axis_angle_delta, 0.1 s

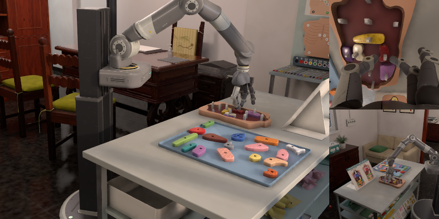R 638 150 885, 0 0 -100, 49 87 0, 30, tips 0 -28 176, 30 98 175, 0 25 177, -30 96 176. Base. Camera 596 -1759 1450, -17 93 -31, 98 19 4

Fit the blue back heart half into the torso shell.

position: 0.0 -3.0 2.6; rotation: 0.00 0.00 -1.00 5.5; gripper: 3.2; thumb: 0.0 0.0 0.0; index: 0.0 2.0 -1.3; middle: 0.0 0.1 0.0; ring: 0.0 1.7 -1.0
base: 0.0 0.0 0.0
